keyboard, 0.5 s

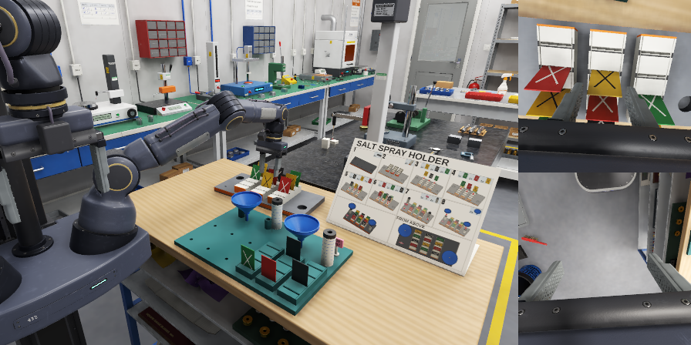R -281 220 431, 0 100 0, 65 0 76, 110. L 39 497 1190, -10 98 -14, -81 0 58, 55. Base. Camera 601, 0 39 92, 100 0 0

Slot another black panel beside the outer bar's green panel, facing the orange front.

L> d18 r46 s75 k4 e36 l5
